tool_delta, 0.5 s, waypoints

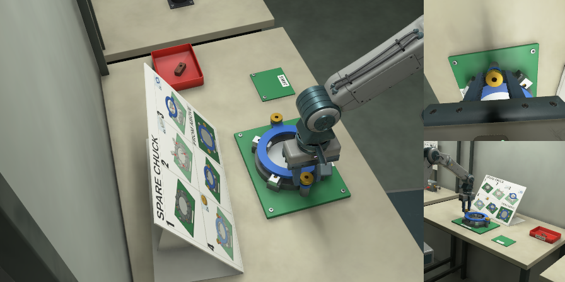R 163 859 597, 0 100 -1, -98 0 -20, 38. Base. Camera 938, -5 77 64, 100 6 0

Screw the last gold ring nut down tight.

R500500500500500376500 B500500500
